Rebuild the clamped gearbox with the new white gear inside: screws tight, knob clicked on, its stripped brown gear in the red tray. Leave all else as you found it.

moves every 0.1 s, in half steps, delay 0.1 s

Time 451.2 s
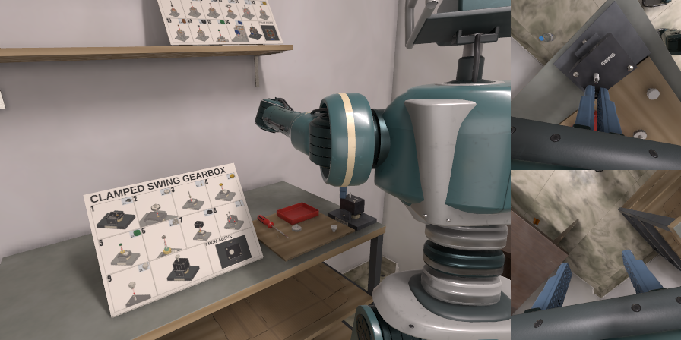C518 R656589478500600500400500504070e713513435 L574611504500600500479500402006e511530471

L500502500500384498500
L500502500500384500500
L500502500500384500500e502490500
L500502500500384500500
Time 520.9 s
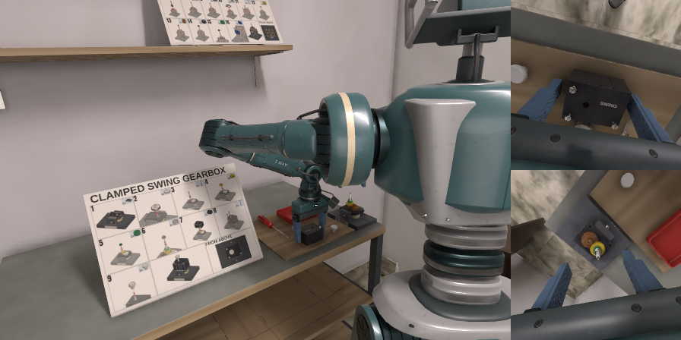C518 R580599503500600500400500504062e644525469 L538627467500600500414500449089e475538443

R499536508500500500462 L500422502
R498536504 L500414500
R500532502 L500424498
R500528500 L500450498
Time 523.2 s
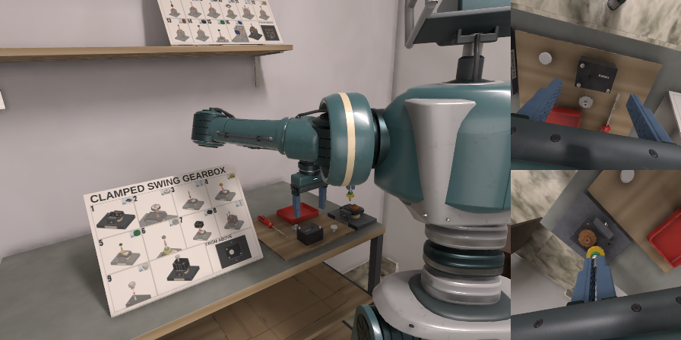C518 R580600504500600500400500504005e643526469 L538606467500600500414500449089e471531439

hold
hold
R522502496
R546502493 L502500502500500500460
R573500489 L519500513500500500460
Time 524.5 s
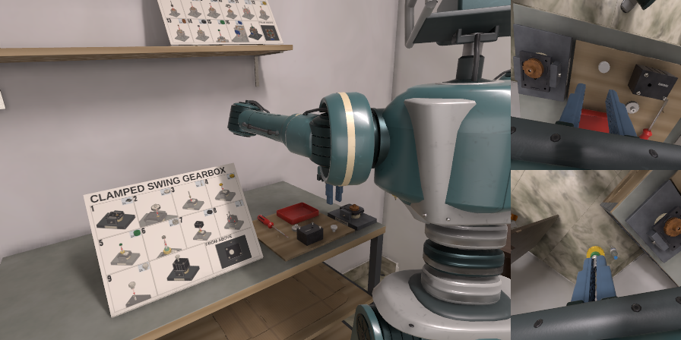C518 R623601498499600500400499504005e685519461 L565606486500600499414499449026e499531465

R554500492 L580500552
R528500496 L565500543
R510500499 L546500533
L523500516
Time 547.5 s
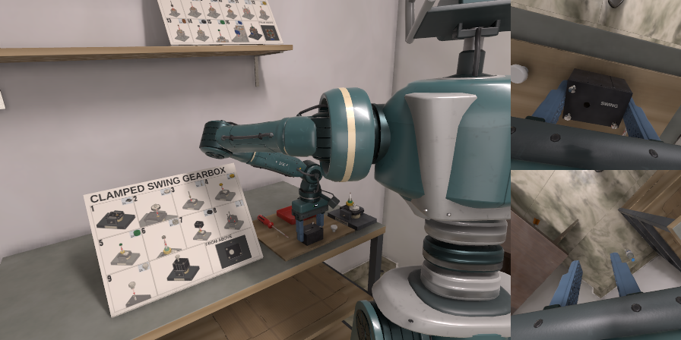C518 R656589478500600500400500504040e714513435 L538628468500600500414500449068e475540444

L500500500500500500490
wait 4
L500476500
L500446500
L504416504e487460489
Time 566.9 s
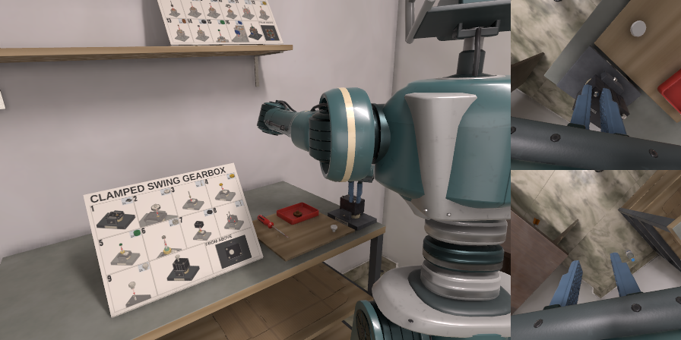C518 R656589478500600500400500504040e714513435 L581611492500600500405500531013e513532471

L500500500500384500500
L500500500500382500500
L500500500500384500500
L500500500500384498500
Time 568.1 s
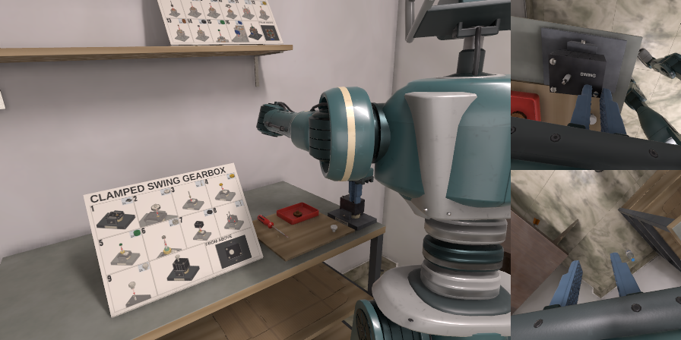C518 R656589478500600500400500504040e714513435 L581611492500600500553500415013e512533471

L502500500500384500500e500502500
L500500500500384498500
L500500500500384498500
L500500500500384500500e500502500
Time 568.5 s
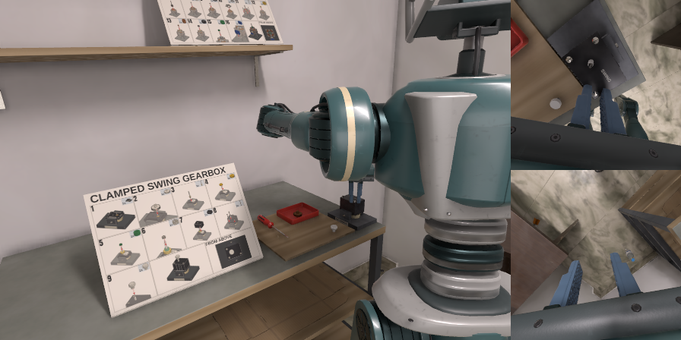C518 R656589478500600500400500504040e714513435 L581611492500600500599500483013e512534471

L500500500500384500500
L500500500500382500500
L500502500498384500500e500502500
L500500500500384500500
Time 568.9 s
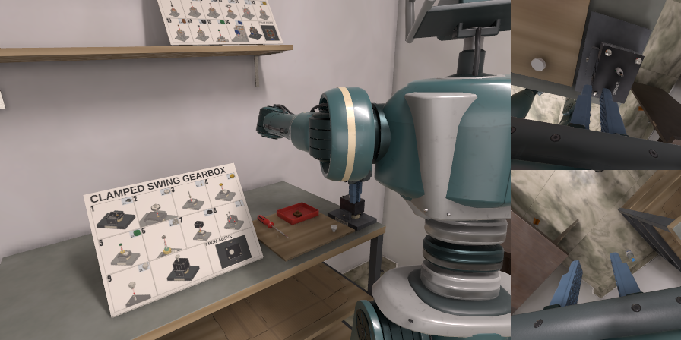C518 R656589478500600500400500504040e714513435 L581611492500600500578500563013e512535471

L500500500500384500500
L500500500500390498500
L500500502500430498500
L500500500500472500500
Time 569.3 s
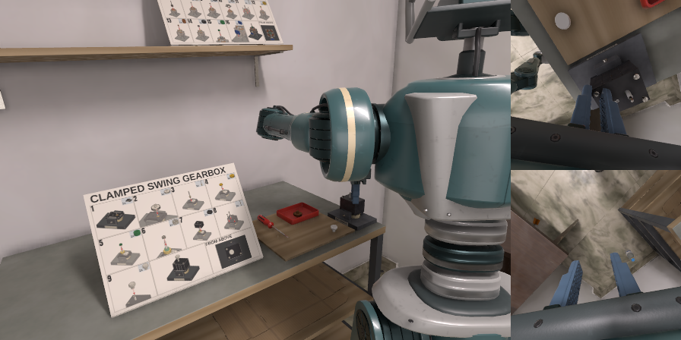C518 R656589478500600500400500504040e714513435 L581611492500600500499500600013e511536471

hold
hold
hold
L500500500500548500494
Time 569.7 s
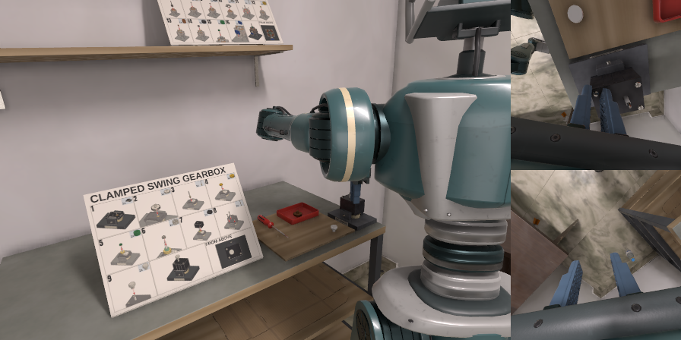C518 R656589478500600500400500504040e714513435 L581611492500600500494500600013e511536471

L500500500500594500500e504492502
L500500500500614500500
L500500500500616500500
L500500500500616500500
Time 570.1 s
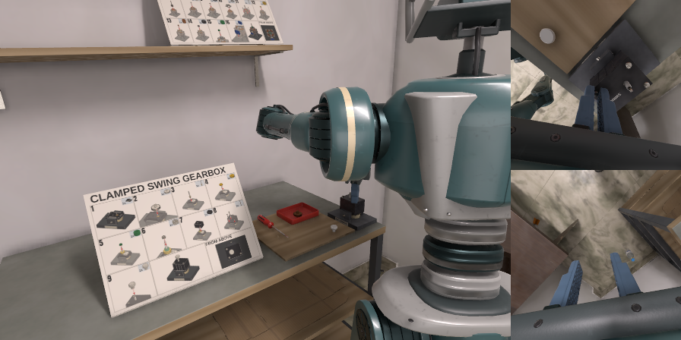C518 R656589478500600500400500504040e714513435 L581611492500600500564500577007e512535471

L500500500500616502497
L500500500502618502500e504492502
L500500500502616500500
L500500500500616500500
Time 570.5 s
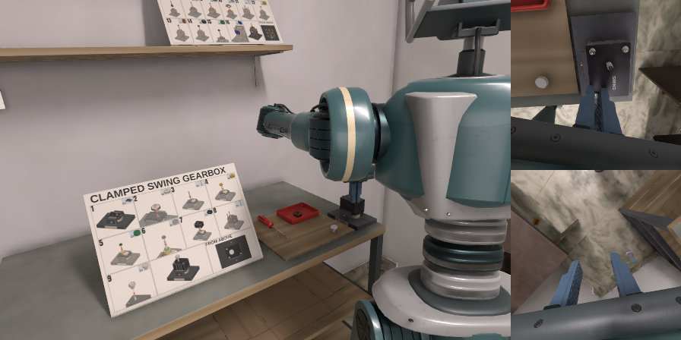C518 R656589478500600500400500504040e714513435 L581611492500600500600500503006e512534471

L500500500500616500500
L500500500500618500500
L500500500500616500500
L500500500500618502500e504492502
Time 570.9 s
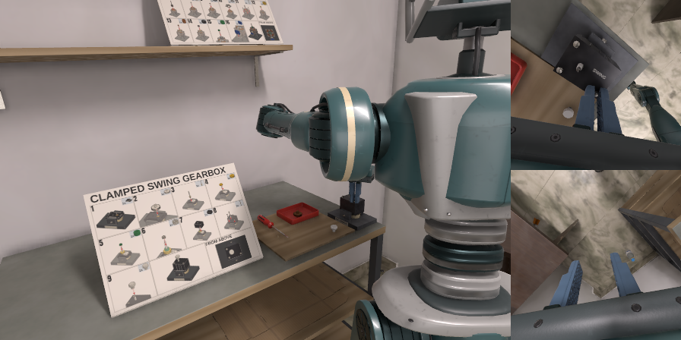C518 R656589478500600500400500504040e714513435 L581611492501600500576499435006e512534471

L500500500500618502500
L500500500500616500500
L500500500500618500507
L500500500500618500500
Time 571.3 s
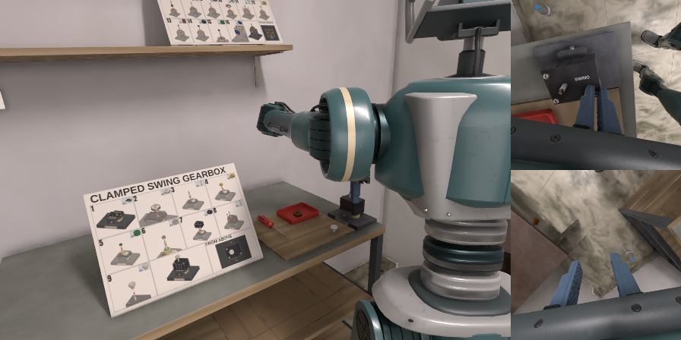C518 R656589478500600500400500504040e714513435 L581611492500600500490500400006e512533471

L500500500500616500500e504494502
L500500500500618500500
L500500500502618500500
L500500500500616500500
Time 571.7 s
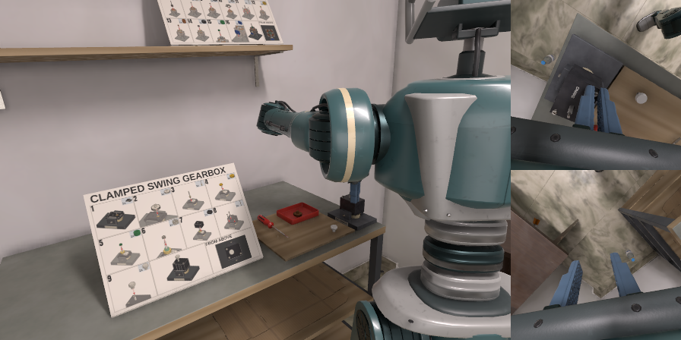C518 R656589478500600500400500504040e714513435 L581611492500600500425500434006e512532471

L500500500500614502500
L500500500500616502500
L500500500500618500500e502494502
L500500500500618500500
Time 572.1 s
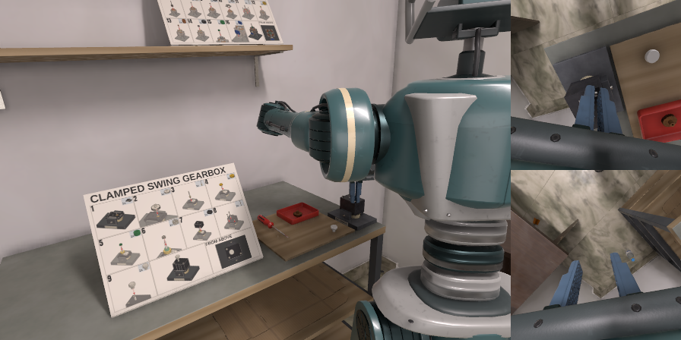C518 R656589478500600500400500504040e714513435 L581611492500600499403500522006e512532471

L500500500502616500500
L500500500500616500500
L500500500500608502500
L500500500500568502500
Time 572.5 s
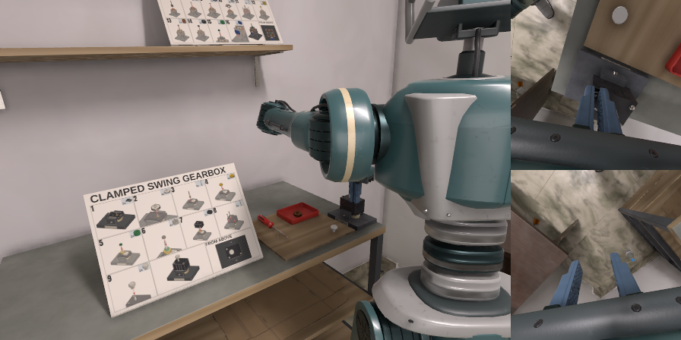C518 R656589478500600500400500504040e714513435 L581611492500600499450501587007e513532471

L500500500500518500510
L500500500500458500507e498496500
L500500500500410500500
L502500500500388500500
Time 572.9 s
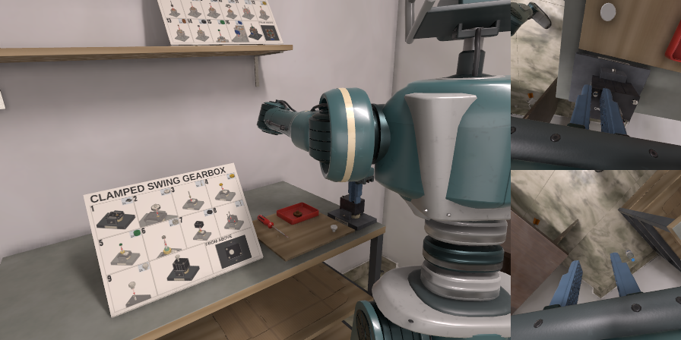C518 R656589478500600500400500504040e714513435 L581611492500600500433500574014e513532471

L500500500500384498500
L500500500500382498500e498498500
L498500500500382500500
L500500500500384500500
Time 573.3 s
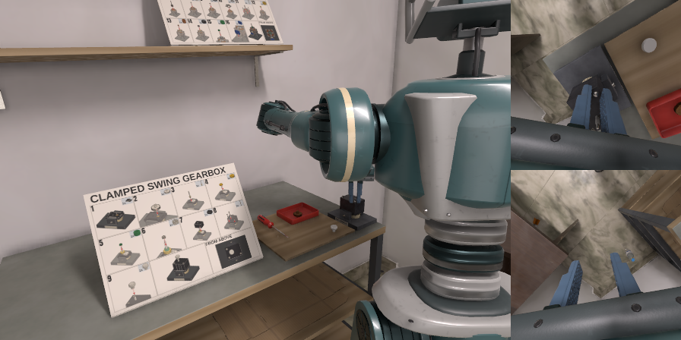C518 R656589478500600500400500504040e714513435 L581611492500600500400500499014e513532471

L500500500500384500500
L500500500500382500500
L500500500500384500500e498496500
L500500500500384498500
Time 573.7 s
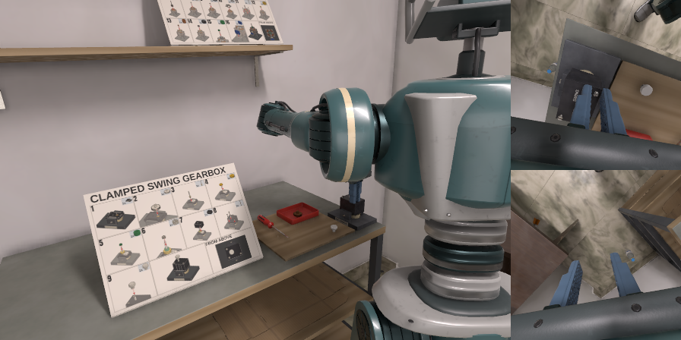C518 R656589478500600500400500504040e714513435 L581611492500600500435500424014e513532471

L500500500500384498500
L500500500500384500500
L500502500500384500500
L500500500500382500500
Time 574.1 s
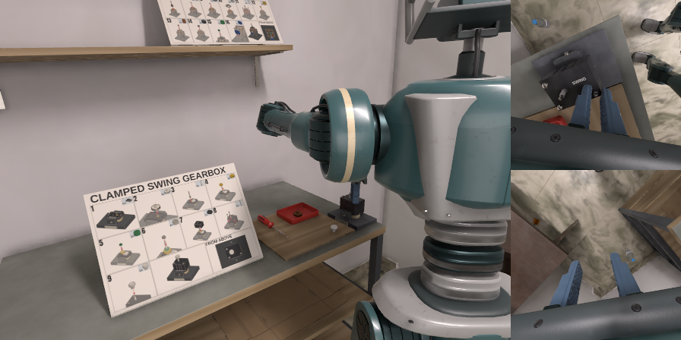C518 R656589478500600500400500504040e714513435 L581611492500600500502500400014e512533471

L500500500500384500500e500500500
L500500500500384500500
L502500500500382498500
L500500500500384498500
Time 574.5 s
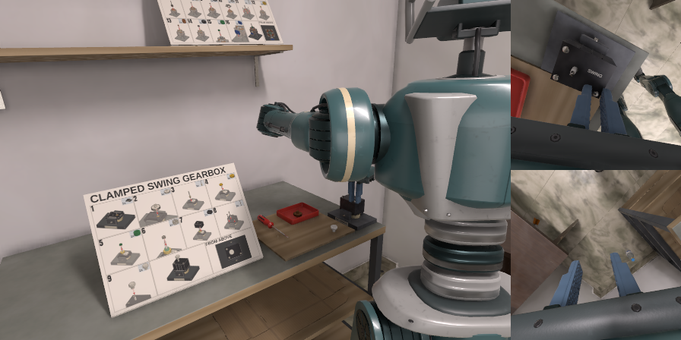C518 R656589478500600500400500504040e714513435 L581611492500600500583500444014e512534471

L500500500500384500500e500500500
L500500500500384500500
L500500500500382500500
L500500500500384500500
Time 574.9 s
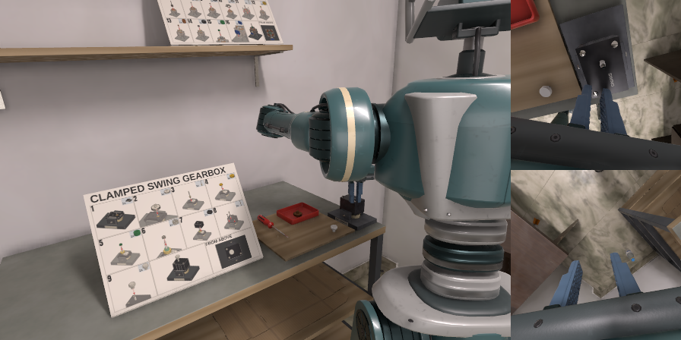C518 R656589478500600500400500504040e714513435 L581611492500600500597500525014e512534471

L500500500500384500500e500502500
L500500500500384498500
L500500500500384498500
L500500500500384500500e500500500
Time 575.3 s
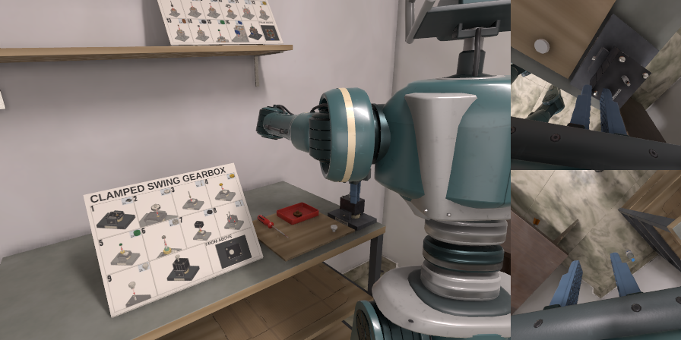C518 R656589478500600500400500504040e714513435 L581611492501600500554500584014e511535471

L500500500498390500500
L500500500500430500500
L500500500500474500500
L500500500
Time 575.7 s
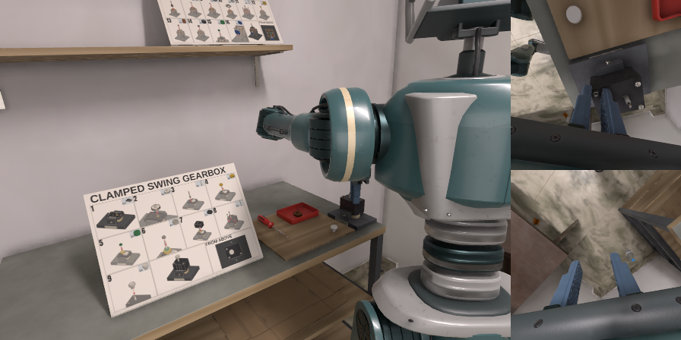C518 R656589478500600500400500504040e714513435 L581611492500600500494500600014e511536471

hold
hold
L500500500500548500494
L500500500500594500500
L500500500500614500500
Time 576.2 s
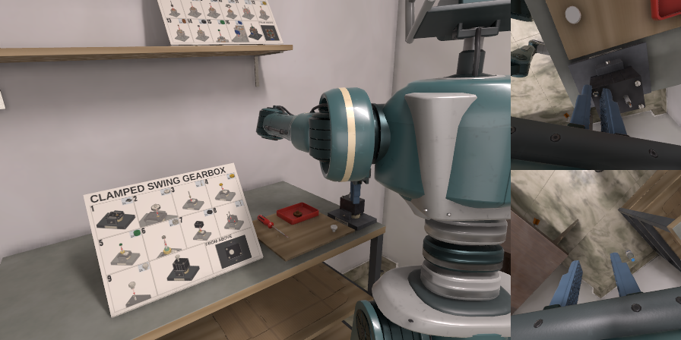C518 R656589478500600500400500504040e714513435 L581611492500600500507500600012e511536471

L500500500500618500497e504492502
L500500500500618502500
L500500500502616502500
L500500500500616500500
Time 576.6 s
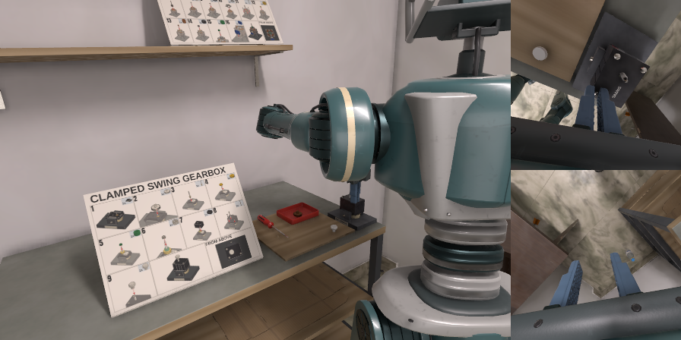C518 R656589478500600500400500504040e714513435 L581611492500600500584500554006e512534471

L500500500500618500500
L500500500500618500500
L500500500500618500500e504492502
L500500500500616500500
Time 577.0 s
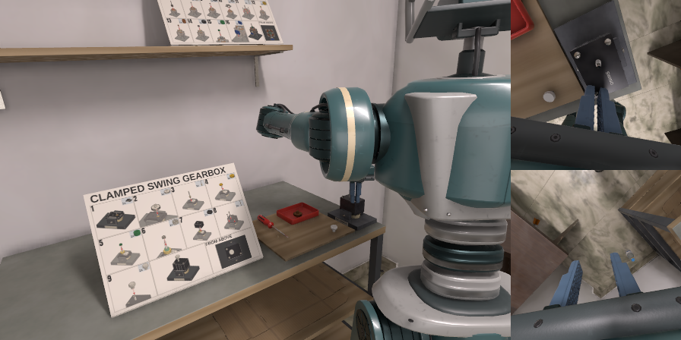C518 R656589478500600500400500504040e714513435 L581611492500600500596500472006e512534471

L500500500502618500500
L500500500502618500500
L500500500500616500500
L500500500500616502500
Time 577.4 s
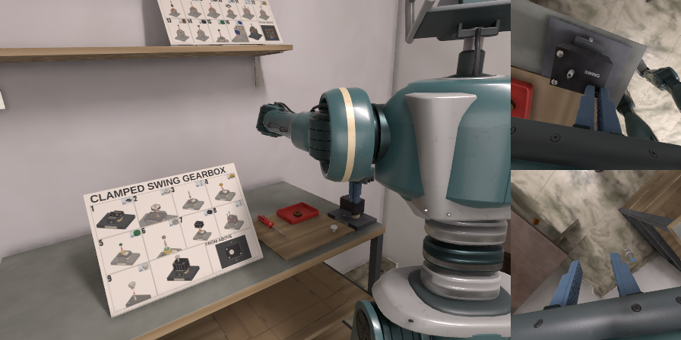C518 R656589478500600500400500504040e714513435 L581611492500600500551500414006e512533471

L500500500500618502500e504492502
L500500500500616500500
L500500500500616500500
L500500500500616500500
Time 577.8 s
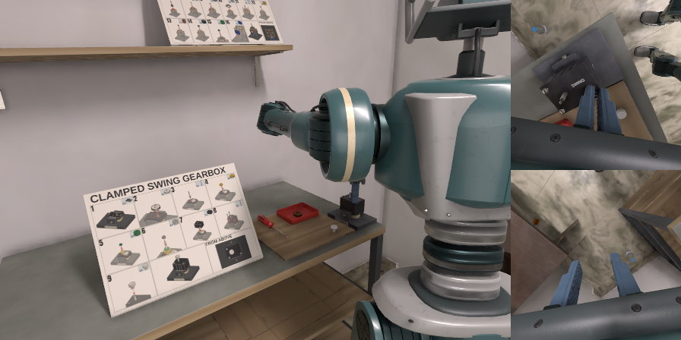C518 R656589478500600500400500504040e714513435 L581611493500600500460500409006e512532471

L500500500500616500500
L500500500500616500500
L500500500502618500500e502492502
L500500500502618500500
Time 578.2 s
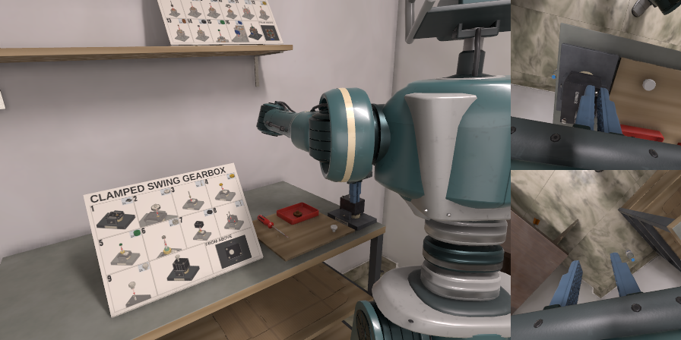C518 R656589478500600500400500504040e714513435 L581611493500600500405500469006e512532471

L500500500500616502500
L500500500500618502500
L500500500500616500500
L500500500500616500500
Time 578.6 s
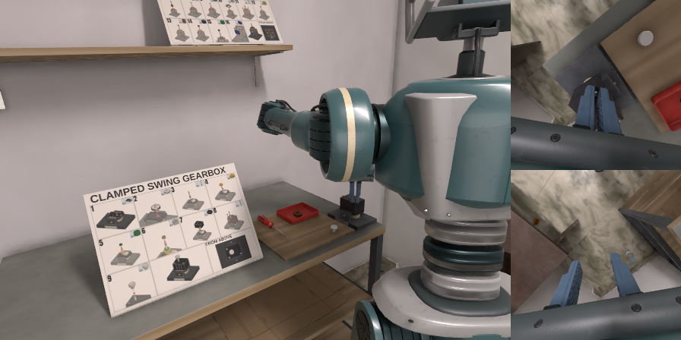C518 R656589478500600500400500504040e714513435 L581611493500600500414500551006e512532471

L500500500500608500500
L500500500502570500500
L500500500502520500507
L500500500500458500500e502496502
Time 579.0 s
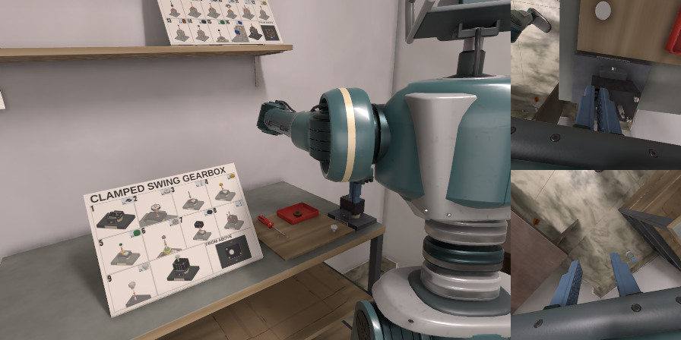C518 R656589478500600500400500504040e714513435 L581611492501600500459500591006e512532471

L500500500500410500500
L500500500500388500500
L500500500500382500500e500500502
L500500500500382498500
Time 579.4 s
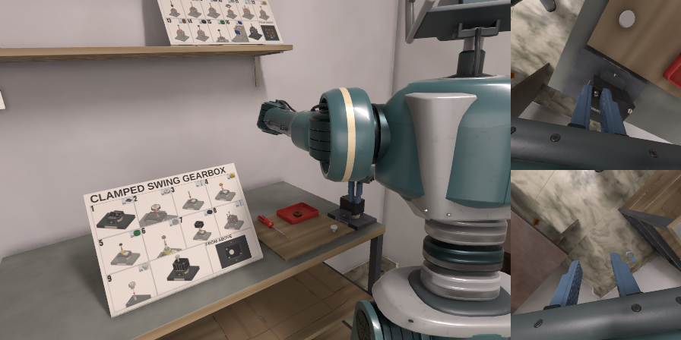C518 R656589478500600500400500504040e714513435 L581611492500600500413500550013e513532471

L500500500500384498500
L500500500500384498500
L500500500500384500500e504498502
L500500500498382500500
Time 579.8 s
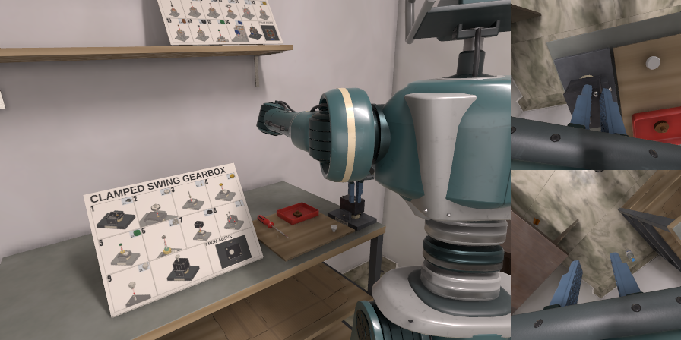C518 R656589478500600500400500504040e714513435 L581611492500600500405501468013e512532471

L500500500500384498500
L500500500500384498500
L500500500500384500500
L500500500500384500500e500500500
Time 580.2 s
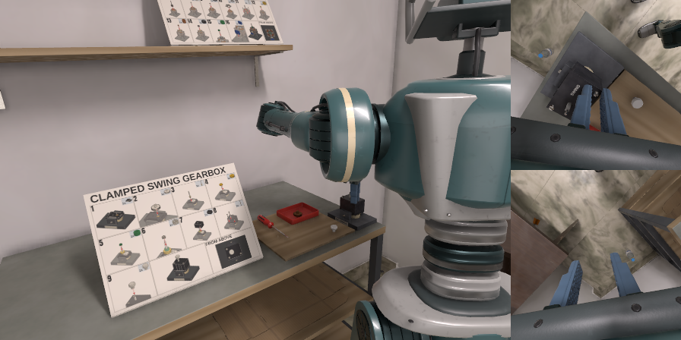C518 R656589478500600500400500504040e714513435 L581611492501600500461500408013e512533471

L500500500500382500500
L500500500500382498500
L500502500500384498500e500502500
L500500500500384500500
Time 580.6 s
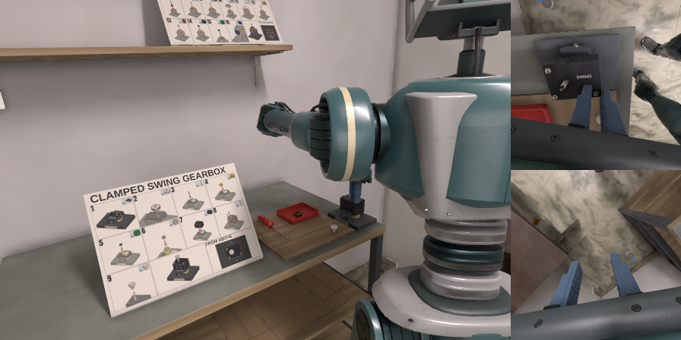C518 R656589478500600500400500504040e714513435 L581611492500600500544500410013e512533471

L502500500500386500500
L502500500500382498500
L500500500500382498500e500502500
L498500500500384500500
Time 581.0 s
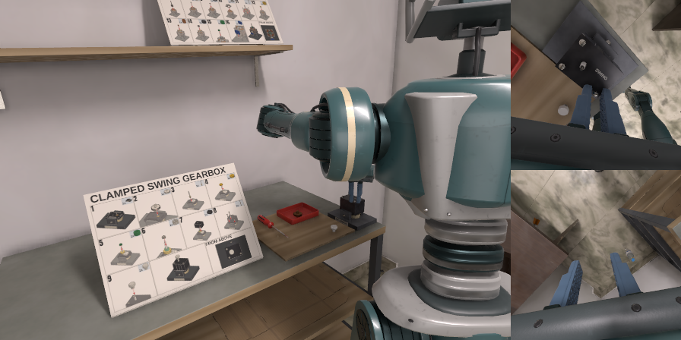C518 R656589478500600500400500504040e714513435 L581611493501600500596499473013e512534471

L500500500500384500500
L500500498500382500500e500500500
L500500500500384500500
L500500500500384498500
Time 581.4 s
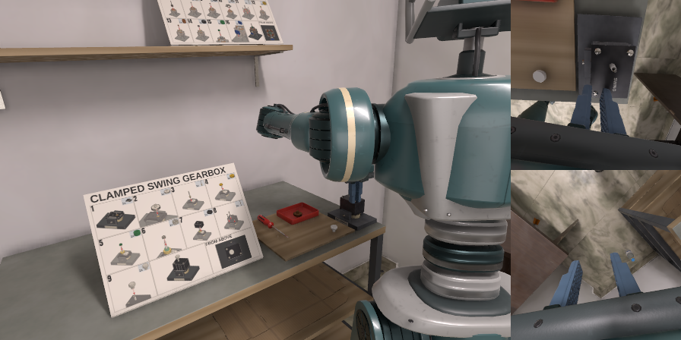C518 R656589478500600500400500504040e714513435 L581611492500600500589500545013e512534471

L500502500500384498500
L500500500498384500500e500502500
L500500500498392500500
L500500500500432500500
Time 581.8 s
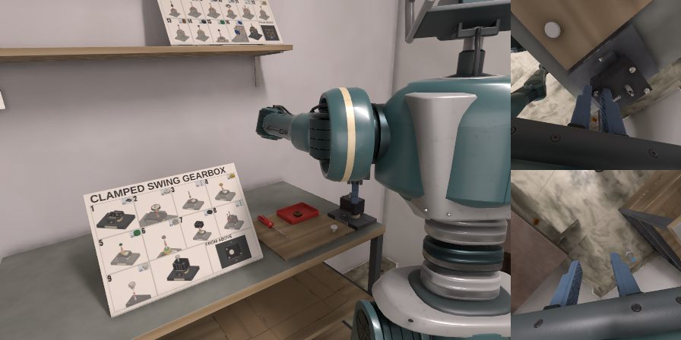C518 R656589478500600500400500504040e714513435 L581611492500600500516500599013e512535471

L500500500500472500500
hold
hold
hold
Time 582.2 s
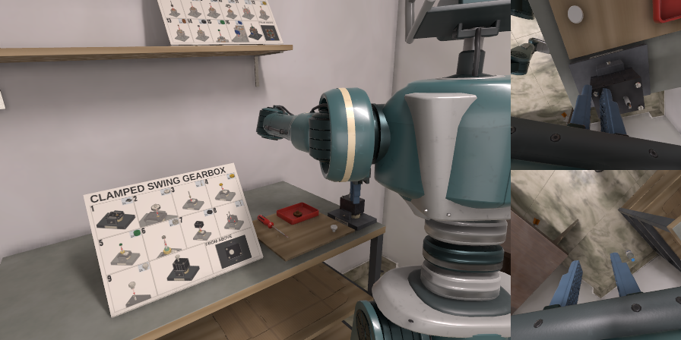C518 R656589478500600500400500504040e714513435 L581611492500600500494500600013e512536471

L500500500500548500494
L500500500500594500500
L500500500500616500500
L500500500500616500500e498488500
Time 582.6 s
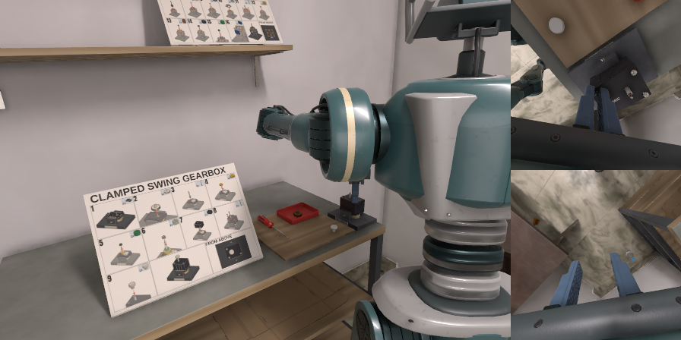C518 R656589478500600500400500504040e714513435 L581611492500600499546500589007e512535471

L500500500502616500500
L500500500502616500497
L500500500500616500500
L500500500500618502500
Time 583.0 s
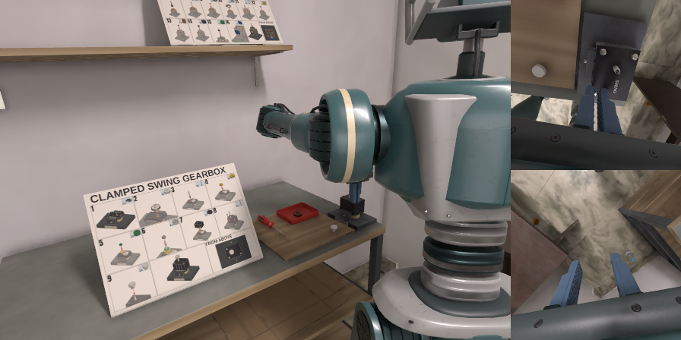C518 R656589478500600500400500504040e714514435 L581611492500600500594500535006e512534471

L500500500500618502500
L500500500500618500500
L500500500500618500500e500494500
L500500500502616500500
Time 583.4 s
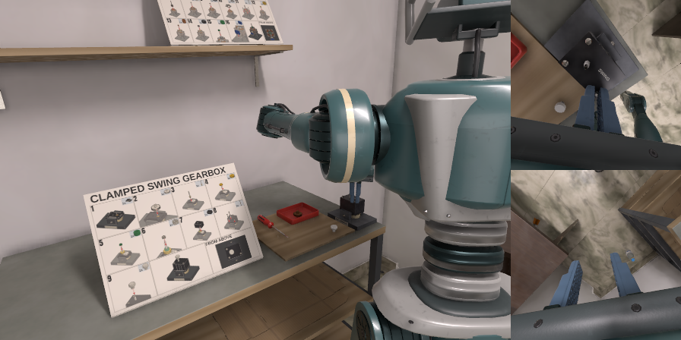C518 R656589478500600500400500504040e714513435 L581611492500600500582500443006e512534471

L500500500502616500500
L500500500500616500500
L500500500500618502500
L500500500500618502500e504492502
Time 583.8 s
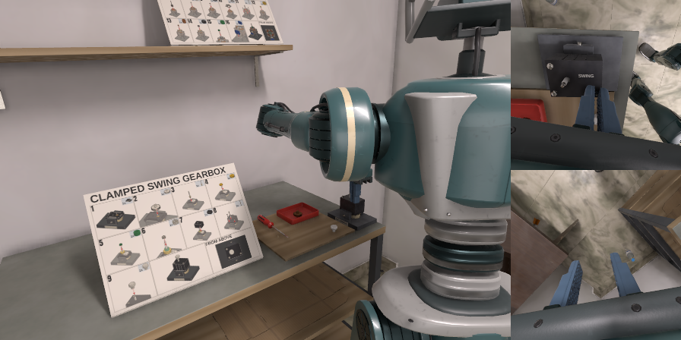C518 R656589478500600500400500504040e714513435 L581611492500600500523500403006e512533471

L500500500500618500500
L500500500500618500500
L500500500500618500507
L500500500500616502500
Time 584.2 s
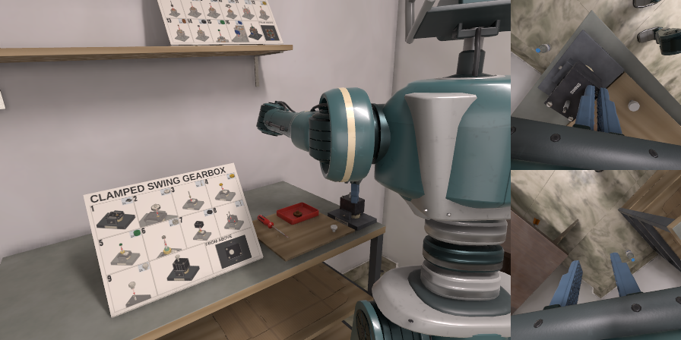C518 R656589478500600500400500504040e714513435 L581611492500600500433500426006e512533471

L500500500500616500500
L500500500500616500500e502492502
L500500500500616500500
L500500500502618502500
